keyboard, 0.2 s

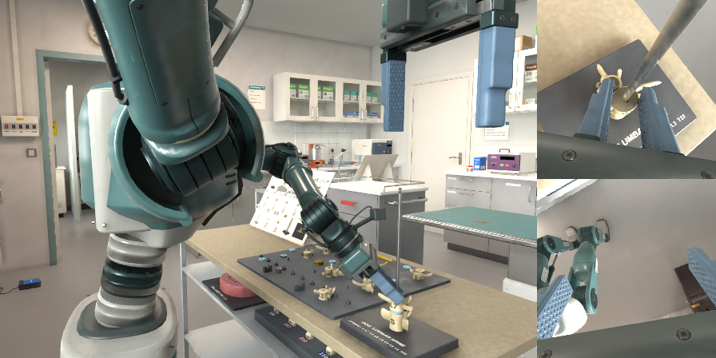R 155 -22 354, 0 100 0, 31 0 -95, 110. L 243 293 694, 68 71 -17, -24 0 -97, 25. Base. Camera 1233, 0 10 100, 100 1 0

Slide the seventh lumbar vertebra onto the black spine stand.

L> a1 s1 z15
